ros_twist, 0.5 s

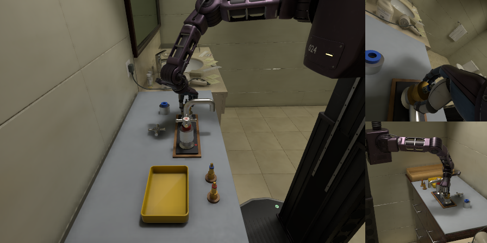R 438 -273 912, 0 0 -100, -69 -72 0, 47, tips 12 9 104, 20 68 106, 5 69 105, -8 34 55, -18 33 50. Base. Camera 504 477 1321, -5 -84 -54, -100 8 -3

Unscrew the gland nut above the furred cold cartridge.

twist: {linear: {x: 0.000, y: -0.001, z: -0.001}, angular: {x: 0.00, y: 0.00, z: -1.97}}
gripper: {position: 0.047}
thumb: {thumb_x: 0.000, thumb_y: 0.000, thumb_z: 0.000}
index: {index_x: 0.000, index_y: 0.000, index_z: 0.000}
middle: {middle_x: 0.000, middle_y: 0.000, middle_z: 0.000}
ring: {ring_x: 0.000, ring_y: 0.000, ring_z: 0.000}
little: {little_x: 0.000, little_y: 0.000, little_z: 0.000}
cmd_vel: {linear: {x: 0.000, y: 0.000}, angular: {z: 0.000}}
